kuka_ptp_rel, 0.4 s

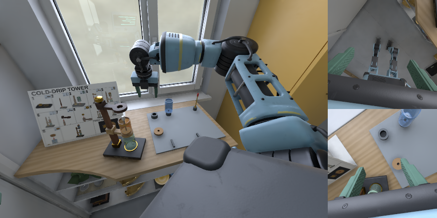R joints 150 52 -119 95 -86 87 88, 555 -378 247, 19 -22 -96, -77 -64 -1, 73. L joints 130 27 -62 114 -61 115 -84, 350 105 351, 0 0 -100, 0 -100 0, 110. Torso joints 421. Base. Head -48 36. Camera 165 -65 515, 54 -60 -59, -74 -67 0

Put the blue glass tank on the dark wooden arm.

R: PTP_REL {A1 -1.75, A2 20.25, A3 -0.01, A4 5.92, A5 -9.92, A6 -13.91, A7 -41.75}
R: GRIP(82.0)
L: PTP_REL {A1 -0.05, A2 0.03, A3 -0.01, A4 -0.02, A5 -0.05, A6 0.00, A7 -0.07}
